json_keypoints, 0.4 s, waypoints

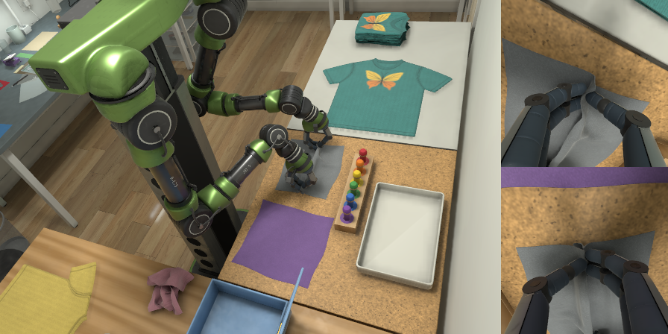R 302 67 16, -1 0 -100, -100 2 1, 0, tips 0 -6 142, 12 10 145, -12 8 144. L 299 260 15, -1 -1 -100, 94 33 -1, 0, tips 0 10 143, 12 -6 144, -12 -7 145. Camera 664 -714 1096, -39 56 -73, 91 37 -20
{"right": {"points": [303.1, 67.0, 136.2, 311.5, 67.3, 16.1, 291.6, 67.7, 16.3], "thumb": [0.0, -5.5, 142.0], "index": [11.5, 10.0, 144.7], "middle": [-11.5, 8.1, 144.5]}, "left": {"points": [300.0, 260.9, 135.0, 308.8, 263.3, 14.9, 289.9, 256.7, 15.1], "thumb": [0.0, 10.2, 142.5], "index": [11.5, -6.1, 144.3], "middle": [-11.5, -7.0, 144.7]}}

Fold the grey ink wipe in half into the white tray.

{"right": {"points": [303.1, 66.7, 139.7, 340.4, 66.1, 19.2, 262.4, 67.7, 20.2], "thumb": [0.0, -38.8, 145.2], "index": [11.5, 36.6, 146.5], "middle": [-11.5, 37.4, 146.2]}, "left": {"points": [300.4, 261.4, 132.9, 309.2, 263.8, 12.8, 290.3, 257.2, 12.9], "thumb": [0.0, 4.3, 140.5], "index": [11.5, 0.1, 142.1], "middle": [-11.5, -1.4, 142.5]}}
